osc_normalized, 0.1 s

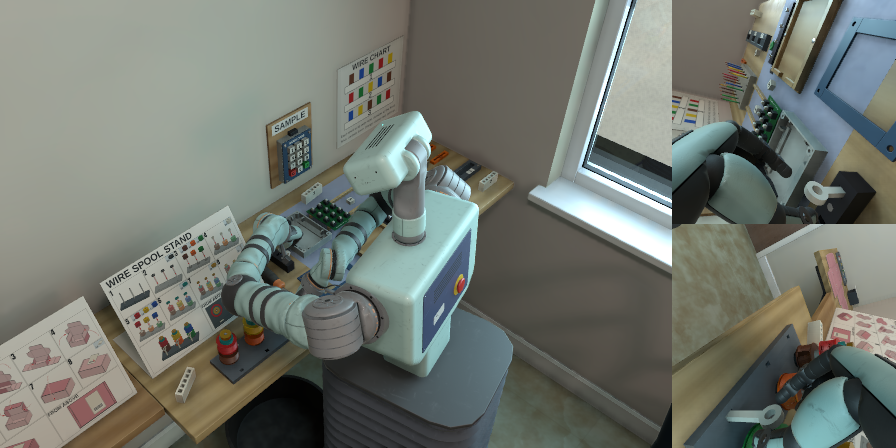R 322 12 67, 37 -8 -93, 21 98 0, 17, tips 12 19 105, 13 60 106, 6 37 62. L 468 -188 86, 36 -8 -93, 22 98 0, 20, tips 13 -16 105, 13 -62 105, 5 -37 62. Base. Camera -379 940 1441, 39 -63 -67, -85 -52 0

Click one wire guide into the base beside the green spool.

[-0.002, -0.001, 0.014, 0.000, 0.000, 0.000, 0.65, 0.000, 0.022, 0.000, 0.000, -0.022, 0.000, 0.000, 0.000, 0.000, 0.000, 0.000, 0.000, 0.000, 0.000, 0.000, 0.51, 0.000, 0.000, 0.000, 0.000, 0.000, 0.000, 0.000, 0.000, 0.000, 0.000, 0.000, 0.000]
